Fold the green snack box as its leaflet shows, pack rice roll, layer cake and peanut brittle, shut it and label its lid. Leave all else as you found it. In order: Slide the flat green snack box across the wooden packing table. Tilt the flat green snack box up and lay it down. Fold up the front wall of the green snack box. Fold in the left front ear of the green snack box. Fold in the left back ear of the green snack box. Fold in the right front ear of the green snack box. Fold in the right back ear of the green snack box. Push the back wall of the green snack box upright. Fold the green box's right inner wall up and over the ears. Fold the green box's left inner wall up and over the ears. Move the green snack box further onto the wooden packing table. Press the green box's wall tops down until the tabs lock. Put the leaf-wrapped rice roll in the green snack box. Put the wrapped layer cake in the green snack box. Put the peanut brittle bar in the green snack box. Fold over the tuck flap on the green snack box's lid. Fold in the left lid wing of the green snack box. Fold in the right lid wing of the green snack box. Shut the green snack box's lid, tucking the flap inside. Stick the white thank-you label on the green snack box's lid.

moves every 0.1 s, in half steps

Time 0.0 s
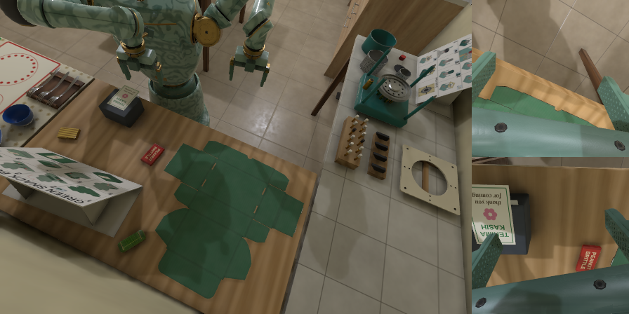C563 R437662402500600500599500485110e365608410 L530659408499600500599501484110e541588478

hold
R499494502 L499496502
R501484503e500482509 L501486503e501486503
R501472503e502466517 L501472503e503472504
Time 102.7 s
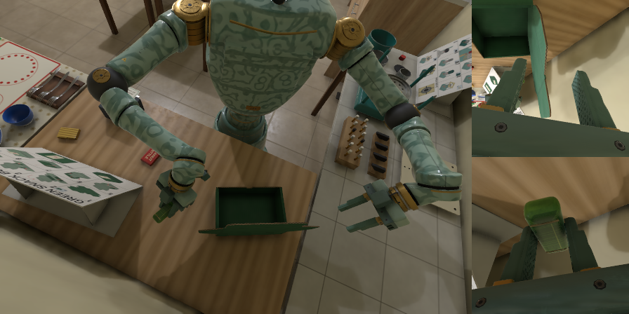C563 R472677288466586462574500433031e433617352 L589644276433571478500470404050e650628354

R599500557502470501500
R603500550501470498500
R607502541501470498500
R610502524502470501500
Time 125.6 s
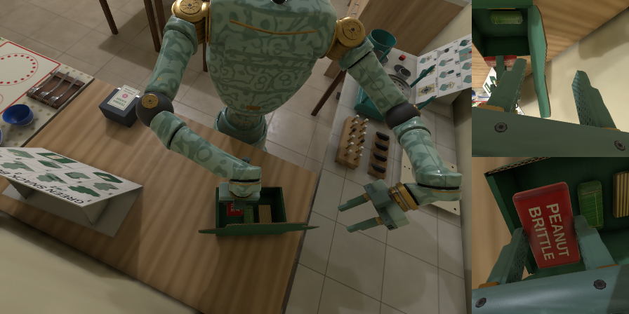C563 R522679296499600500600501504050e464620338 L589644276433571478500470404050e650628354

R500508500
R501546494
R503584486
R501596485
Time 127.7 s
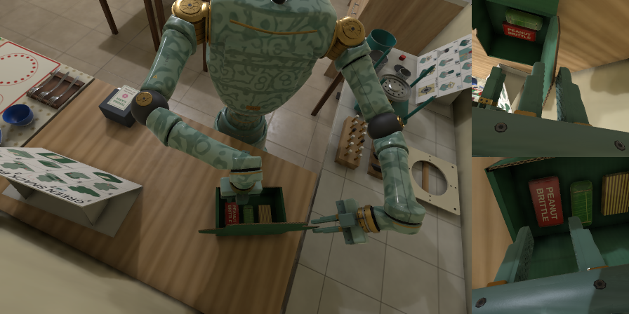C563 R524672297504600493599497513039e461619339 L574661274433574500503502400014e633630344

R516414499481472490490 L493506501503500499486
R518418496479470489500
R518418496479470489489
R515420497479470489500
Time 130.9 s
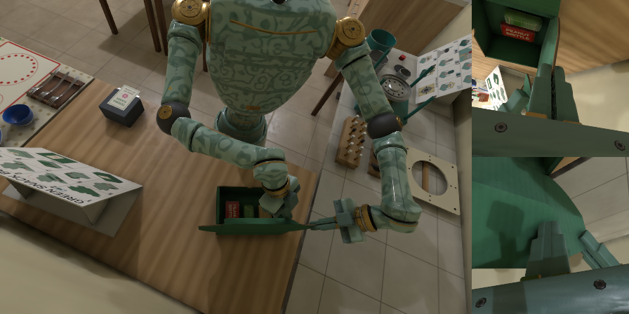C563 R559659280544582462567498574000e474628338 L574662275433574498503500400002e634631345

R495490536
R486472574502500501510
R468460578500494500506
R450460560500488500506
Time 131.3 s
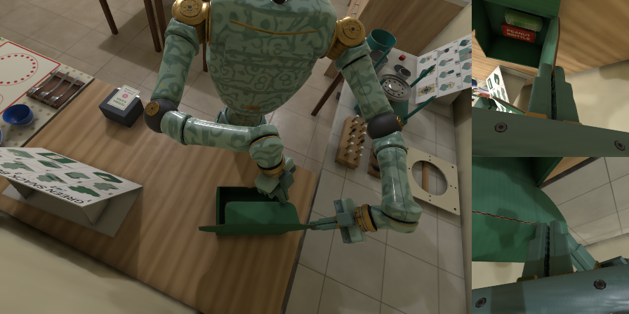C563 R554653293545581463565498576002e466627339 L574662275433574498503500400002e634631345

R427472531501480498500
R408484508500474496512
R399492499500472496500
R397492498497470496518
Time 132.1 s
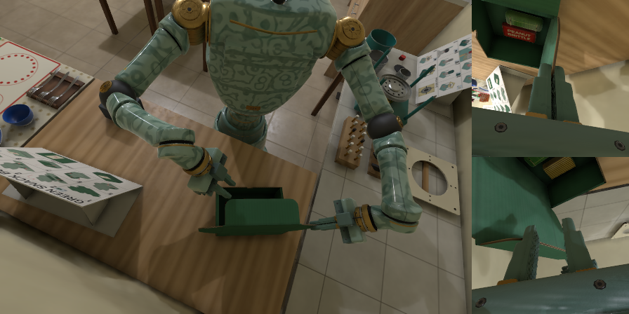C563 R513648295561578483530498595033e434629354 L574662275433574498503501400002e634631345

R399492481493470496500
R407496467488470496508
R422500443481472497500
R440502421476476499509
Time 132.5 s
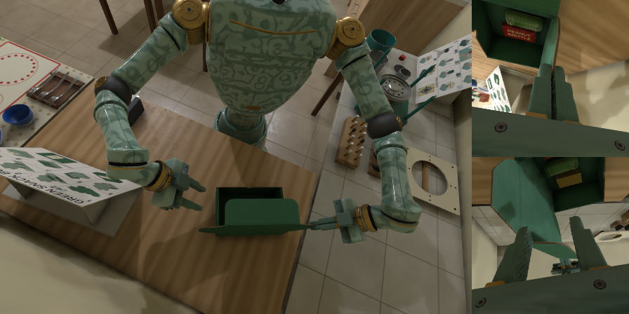C563 R495648286566574488509508599050e431629357 L574662275433575498503500400002e634631345

R448502409471478498500
R457508414473480499500
R491526448493488501500
R530544482514498503493
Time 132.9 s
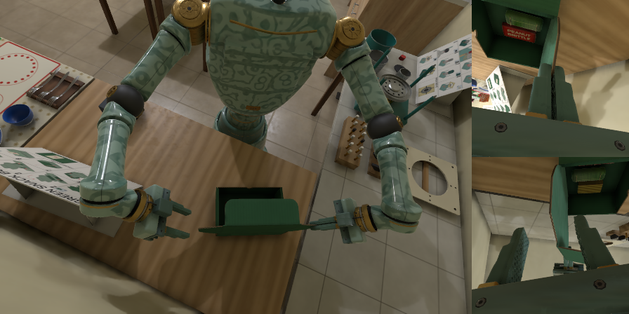C563 R490652272568573490496518598049e441627349 L574662275433575498503500400002e634631345

R547548497521502502500
R542544502521502502493
R535538503520500501500
R529528502515500501500
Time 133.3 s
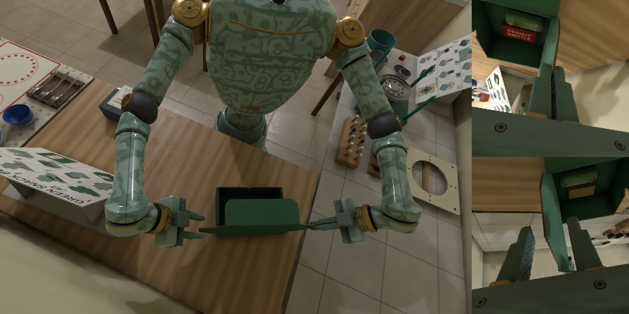C563 R498661272567574501496502600036e451628344 L574662275433574498503500400002e634631345

R517516502
hold
hold
R500498500500500500478
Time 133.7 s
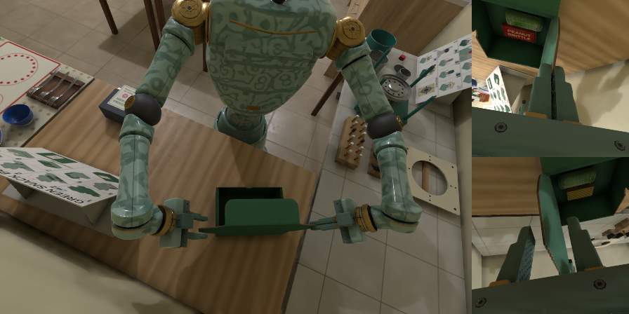C563 R500663272567574502497500600036e454628343 L574662275433574498503500400002e634631345

R500498500
hold
hold
R499498502500500500486
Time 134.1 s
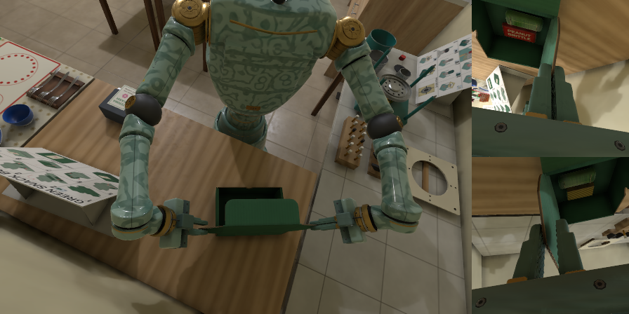C563 R500662272567574502497500600003e454628343 L574662275433574498503500400002e634631345

hold
hold
hold
R501500507498516499500 L500500509498482499500
R501500516496534500500 L501500516496466498500
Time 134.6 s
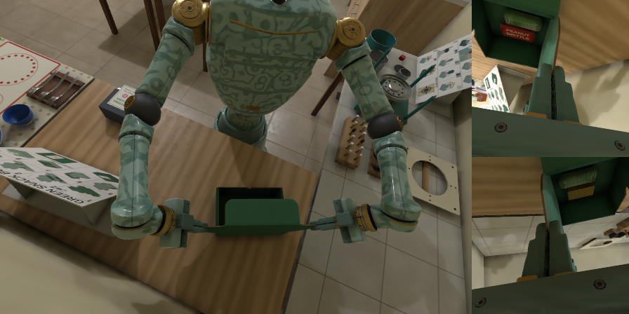C563 R500663272567574499501500600002e451629344 L574662275434574495508500400002e636632346

R501500523496540500500 L497500523496462500500
R502500522496540498500 L496500520497462501500
R504500518496538498500 L494502520497462501500
R504500518496538498500 L494502520497462501500
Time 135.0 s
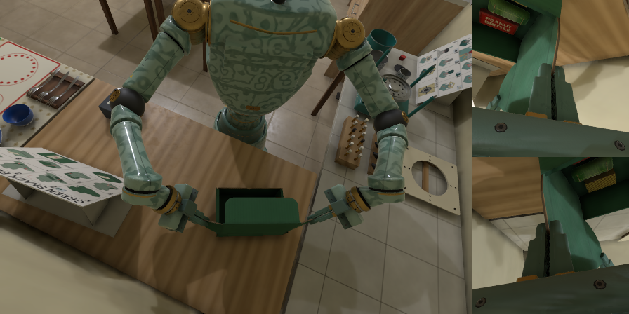C563 R500663277564574477530503595002e438636355 L573662279437573473536496407002e647636355

R506500519496538498500 L494502520498462499500
R506500519496538498500 L492502519498462499500
R506500519496538498500 L493504517498462499500
R509500518497538496500 L492504516497462501500e502514510
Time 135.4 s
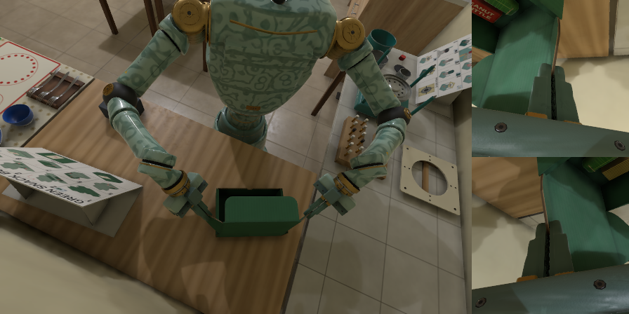C563 R502663280555572457557505582002e431639362 L571662283447571454561495421002e652637360

R509500516497538496500 L493504514497462501500
R510502515497538496500 L490506515500460500500
R510502515496538498500 L489506512500462500500
R511502513497538496500 L489508512498462499500
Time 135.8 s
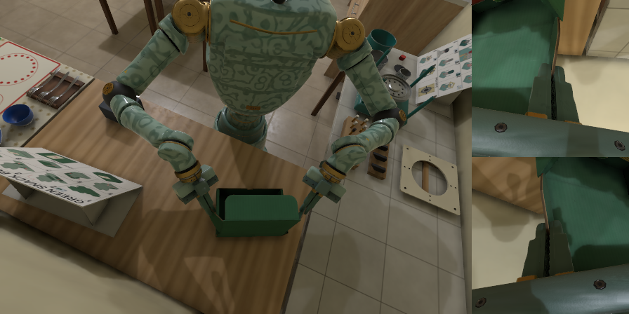C563 R504663284542569441578506563002e430641365 L569662286460568438581495442002e650641360

R512502511497538496500 L490508511497462501500
R512502511497538496500 L488508510499462502500
R511502508497538496500 L489508508499460502500
R511502508498538495500 L487508507499460502500
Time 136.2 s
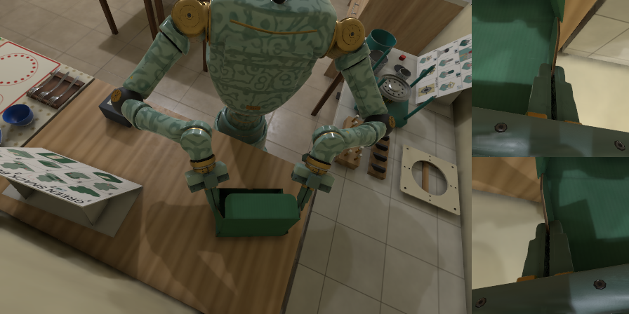C563 R507664286526566429593504538002e435647364 L566662288477565428594497467002e643646358

R512502507497538494500 L487510507499460502500
R512502507496538495500 L488510505499460502500
R513502505497538496500 L489510503499462502500
R513502505497538494500 L489510503497462501500
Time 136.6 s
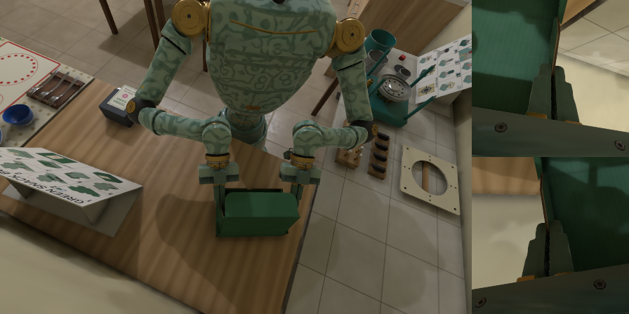C563 R510664287508563423599501511002e445653361 L562663289496563422600500495002e631653355

R511506508492532494500 L491514504493468501500
R507510513487524495500 L495516509487476500500
R501516519477512497500 L501522516479488498500
R497522523469502499500 L504528522471496496500
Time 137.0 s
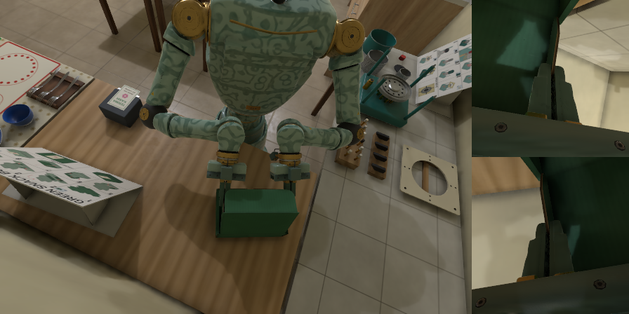C563 R512666290496553415600497494002e451660364 L560665292507553415599504511002e624658357

R495526527463498501500e464512538 L507532526467498494500
R495528527462500500500e472514535 L507534526464496495500e517514523
R496530525462502500500e482518534 L507536522463496494500
R496530520462502500500e492520532 L506538519463496494500
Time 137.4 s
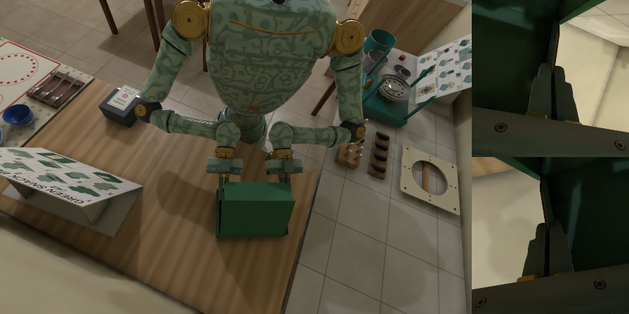C563 R512672295498528404600495496002e444663371 L560670297507528404599506509002e629661362

R497532519462502498500e499520531 L507538517463496494500
R495532518465502497500e505520525 L506536514464496495500
R496522512478502499500 L504524509478494495500
L505512503
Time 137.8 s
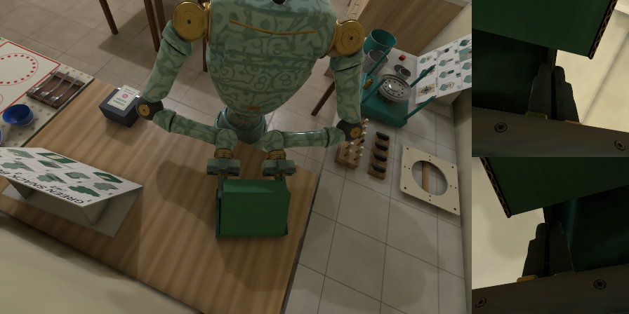C563 R511678298498503400600494498002e444666376 L560677300506503400600507507002e629664365

R499500502 L507504499501494498500
L507504499
L505504498501494498520
hold
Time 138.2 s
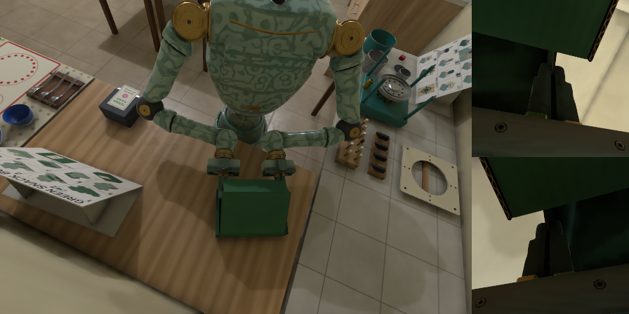C563 R511678298498503400600494497002e444666376 L560677300507503400599507507011e629664365

hold
L502500501501498498500
L501500507
L496498538
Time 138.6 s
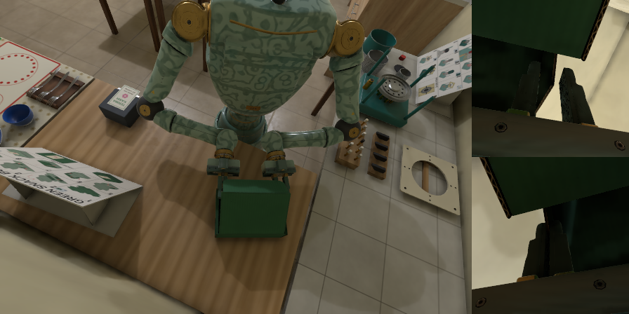C563 R511678298497504400600494497002e445666376 L561677301509504400599507509022e629665366

L495494565503502499497
L513488552514508499500e536494517
L533482520526514498497
L542478497530518498500
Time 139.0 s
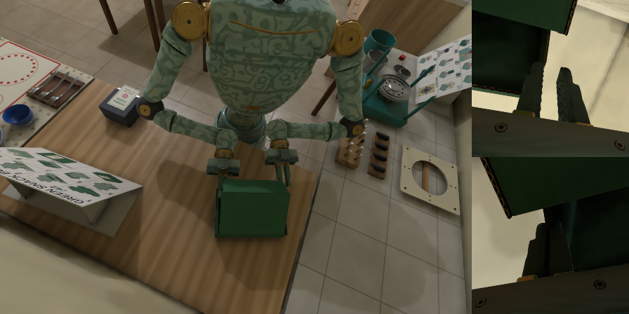C563 R511678298497504400600494497002e445666376 L564675310503514401600505504016e636664369

L540474492532520499495
L526466484535518503500e559432482
L513458475536514505497e539434473
L502450467537512506500e522436467
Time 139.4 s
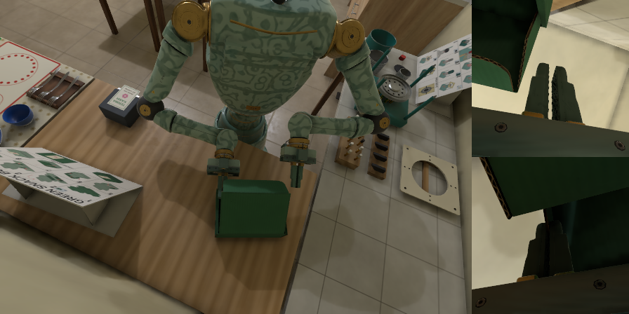C563 R511678298497504400600494497002e445666376 L570669307490538408599506491006e648650365

L496446464537510508494e512436464
L491446466536510510500
L485450465536512512500
L462466464533516515500
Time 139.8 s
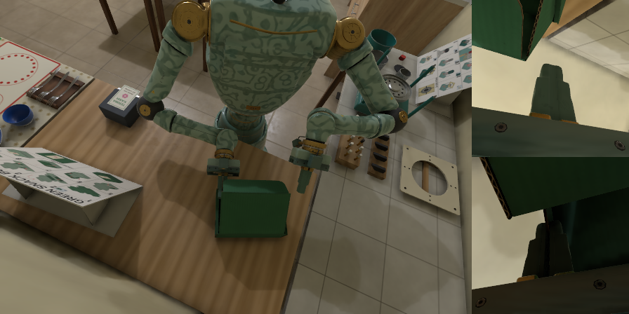C563 R511678298497504400600494497002e445666376 L568658299480560422598515485000e650637358

L440486464528518519500
L421502461523520526500
L411512462519522528500
L410516464517522527500
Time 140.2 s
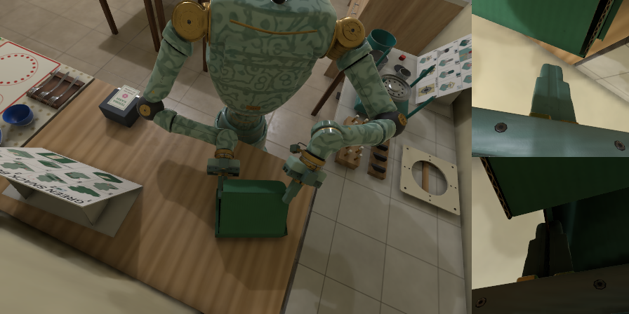C563 R511678298497504400600494497002e445666376 L552657291459568439591533475000e642636351

L411518467516520526500
L424524480513518523500
L444532500511514517500
L470536518
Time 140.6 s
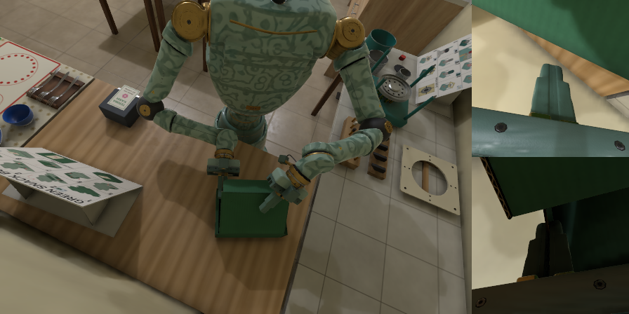C563 R511678298497504400600494497002e445666376 L536662287441566453581550469000e632639347

L490534528501502503500
L499522520
L500514509
hold
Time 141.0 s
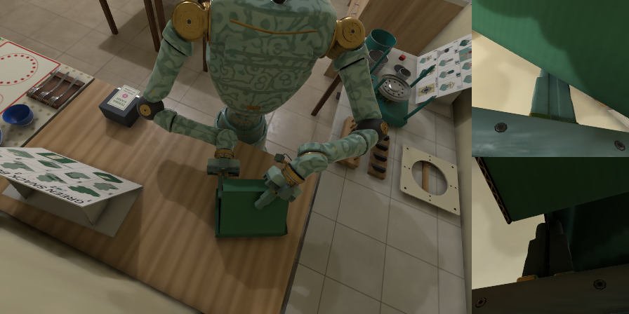C563 R511678299497502400600494497002e445666376 L535665290440566454580550468000e632642349

hold
R498498499503500499520
hold
hold
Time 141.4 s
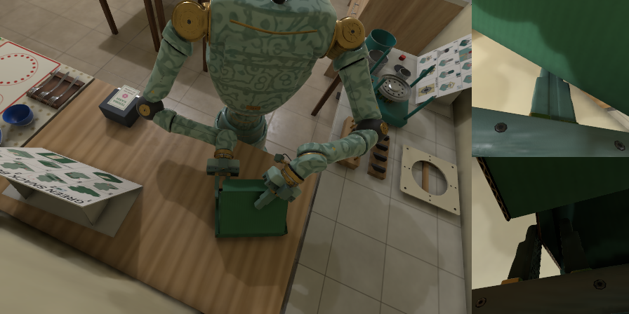C563 R511678298497503400600494497022e444666376 L534666290440566454580550468000e632642349

hold
R501500507
R498498538
R490494565503498499494
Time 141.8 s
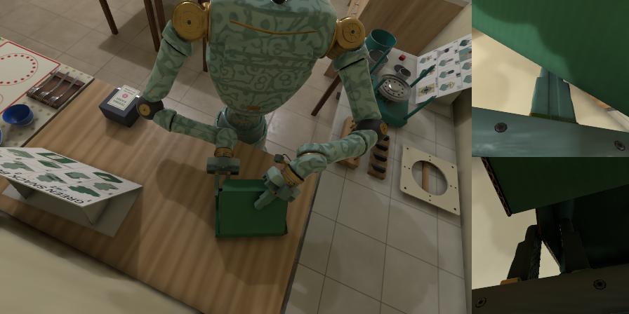C563 R511678301497504400600494497022e444667378 L535666290440566454580551468000e632643349

R477488549511488501500 L501500503
R467482516520478504495e421438499
R461478497522472505500
R464474495523470503500
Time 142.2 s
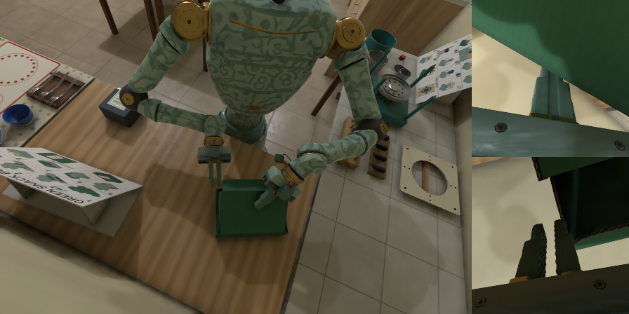C563 R505675307511516402599495510011e429657380 L535666290440565454580551468000e632643349

R480464496521468500500
R496454498518468496496
R508448497515468492500
R515446497515466490495
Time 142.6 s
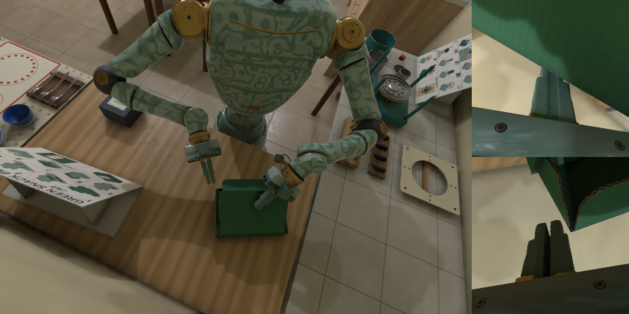C563 R503666307534528410594490532004e417640381 L535667290440565454580551468000e632643349

R525448500517466489500
R537456504517468489500
R561476509520472488500e507466465
R581496513524474488500
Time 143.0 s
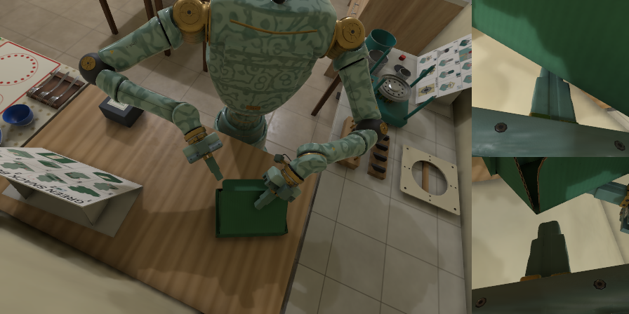C563 R511658308556535425583477551000e415629377 L535666290440565454580551468000e632643349

R591508516529476488500
R588514517528478490500 L499500502
R553530510516488495500 L495506504
R519546503505496498500 L493512505
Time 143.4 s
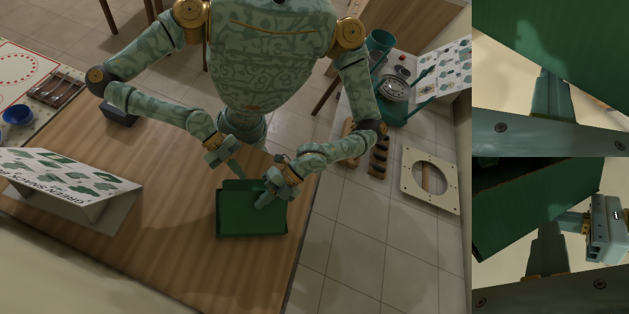C563 R528662310568543440573462556000e422630367 L534667291440565454580551468000e632643350

R501546494 L493510505
R499536486
R500526487 L501500503
R499522488 L501502503
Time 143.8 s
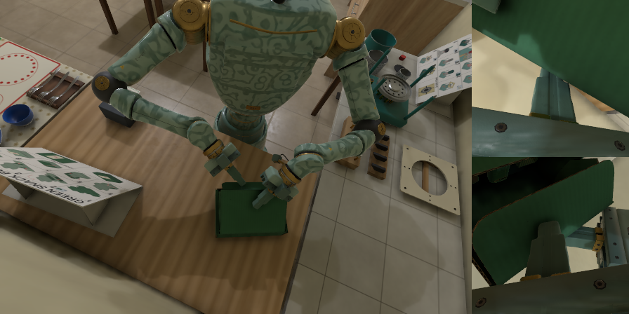C563 R528670308568543441573462557000e424635367 L533668291440565454580551468000e631644350

R499524493 L500504504
R498528495 L501508507
R498530499e504512500 L500512509
R499530502 L499516511500502500500
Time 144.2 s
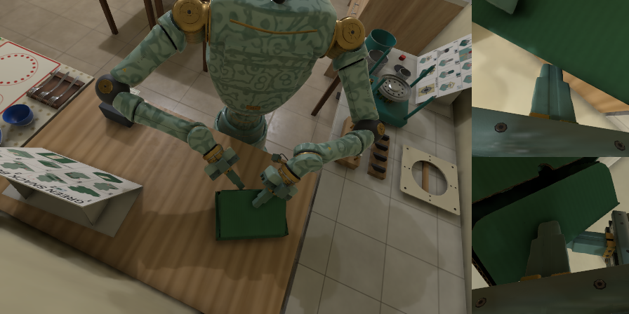C563 R528675307568542441573462557000e425637367 L534670293440565454580551468000e632645351

R501532507 L499518511
R500534509500500500500 L501520512
R499532511 L501522512
R494522515 L500520509
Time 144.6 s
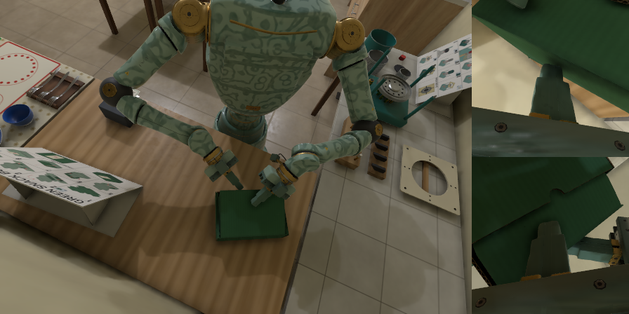C563 R528682309569542441573461557000e426642370 L533674295439565454579551467000e633648352

R475492534 L501516507e501500503
R451462553500500500510 L500512504
R430456542 L500516504
R420468523500500500520 L501526507
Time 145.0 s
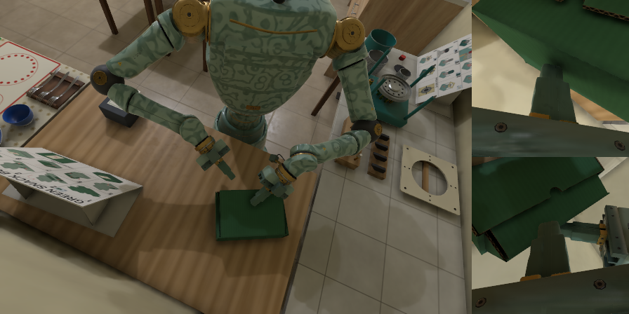C563 R519677317568542441573462557000e417637379 L533677296439565454579551467000e633649353

R416474510 L501530507
R414474509500500500530 L502528505
R414476509 L501526503
R421476508 L501526503
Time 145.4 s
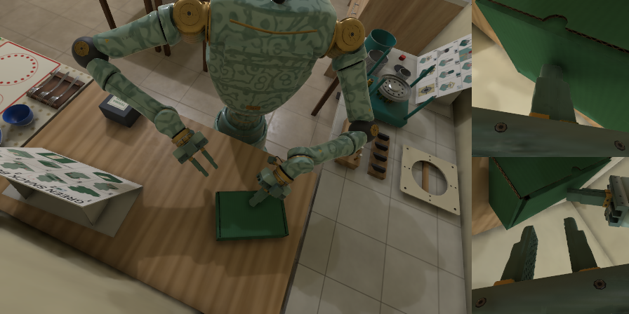C563 R501672319568543441573462556030e407624392 L533683296439565454579551467000e633651355

R450484505 L502518501
hold
hold
hold
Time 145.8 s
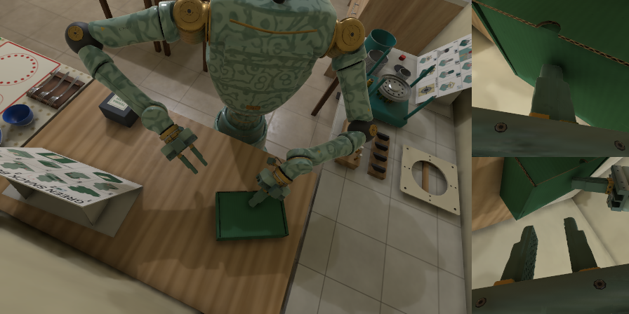C563 R494670320568543441573462556030e405619396 L533685296439564454579552467000e632652356

R473500499493498514503 L505472498501506494500
R448500500486496527505 L512444495498514490500
R436496500481494531500 L515444492498522487500
R434498501482494534503 L522468493498528483510
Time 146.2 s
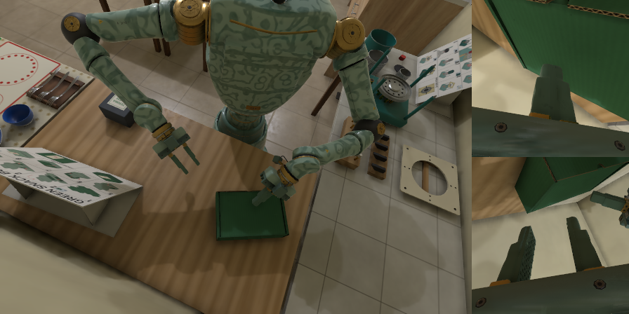C563 R485670320563547438576478561035e404614400 L536677296439568459579546459000e635645352

R435498499482496534500 L523480490496530482507
R438498501482496534503 L523482490496532482500
R441500505482494534500 L524484492498532483500
R442498508480494533503 L525484491498532483504
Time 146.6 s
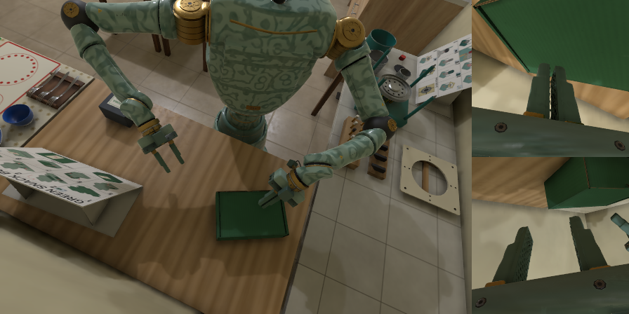C563 R472670320553553434576505565041e403611410 L541674294441575471573534440004e636637349

R445498510480494533500 L525484491496530482500
R451500515480492533503e503500547 L525484491496530482500
R456500520480492533500e503502545 L525484491496532482500
R460500520481492531503e503500545 L525484491496532482503
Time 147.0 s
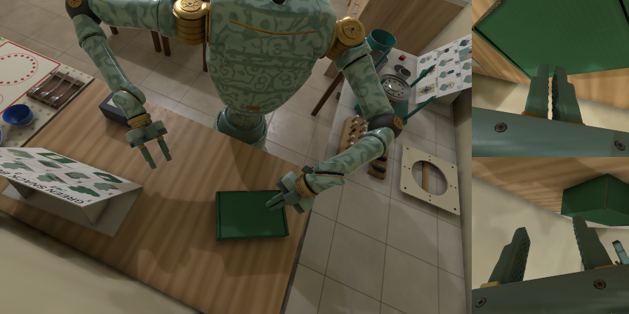C563 R461670323544555429567533566047e403611420 L546671291446582481561522424006e635631346

R465500524481490531500e503502545 L525484491496530482500
R469500529481490531503 L525484491496530482500
R472500532481490531500 L527484492496530482500
R475502534481488531504 L527484492496530482500
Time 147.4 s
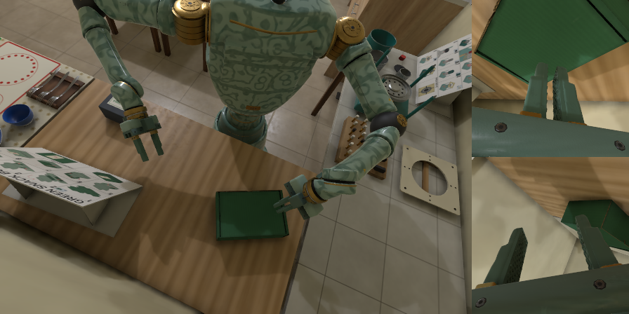C563 R454670329536554424552556565053e404611430 L552668289454588489544512411008e633626343

R479504536481488531500 L528486490496532482500
R482502538481488528503 L526486489496532482504
R484502539481488528500 L528486490496530482500
R486504540482486529503 L528484490496530482500
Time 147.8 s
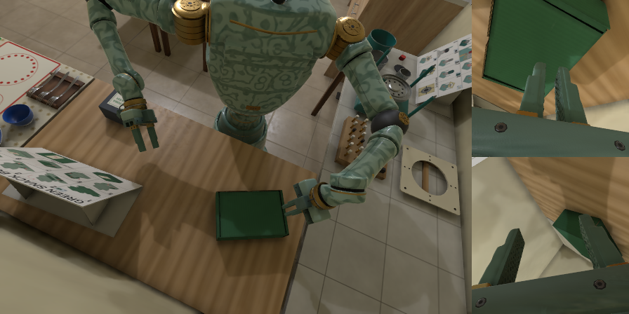C563 R450671337532550420532574559060e408612442 L558665287465594496523505403012e629621340

R487504541481486531500 L528484490496530482500
R487502543480488530504 L525486491496528482500
R487502543481488528500 L514490494497518489500
R487502543482486529503
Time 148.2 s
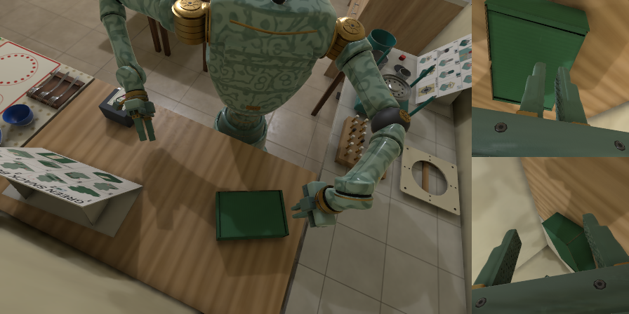C563 R447672346529545416508587549067e414613454 L563662284475597499505500400012e626618339

R487504543482486529500 L503498499
R488502539483488527500
R492502523489492517500
R498500508
